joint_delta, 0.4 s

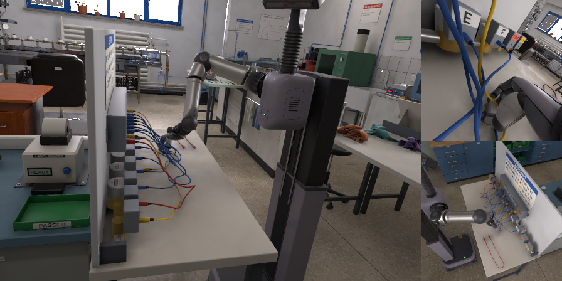R joints 111 29 23 113 45 61 -3, 491 -206 848, 31 14 -94, 41 -91 0, 1, tips 15 25 90, 16 41 91, 5 36 63, -8 34 56. Torso joints 818. Base. Camera 648 1034 1352, -28 -90 -32, -96 26 10

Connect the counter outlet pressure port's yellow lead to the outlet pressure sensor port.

R516514491513503501499499t500507500i500498499m500501500r500500499 B500500500
